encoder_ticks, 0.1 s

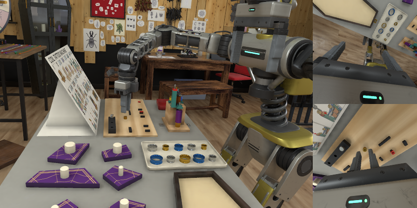R joints 97 43 -110 90 -85 75 -94, 488 -230 51, 0 0 -100, -65 -76 0, 23. L joints 131 60 -95 114 122 -109 59, 328 251 319, 0 0 -100, 0 -100 0, 110. Torso joints 401. Base. Camera 728 706 383, -35 -89 -30, -94 35 7
3152,2541,791,3075,1082,2897,977,23,3543,2736,971,3347,3441,802,2715,110,401,0,0,2048

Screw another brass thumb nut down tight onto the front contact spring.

3150,2540,791,3073,1082,2896,969,23,3543,2736,971,3347,3441,802,2715,110,401,0,0,2048
